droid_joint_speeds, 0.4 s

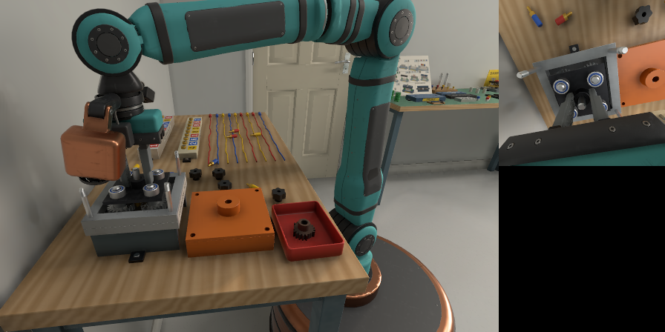R joints -35 -1 98 0 83 -70, 539 340 111, 0 0 -100, -96 -26 0, 28. Camera 273 731 349, 14 -88 -45, -99 -15 -1

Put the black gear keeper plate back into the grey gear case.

[0.00, 0.00, 0.00, 0.00, 0.00, 0.00, 0.44]
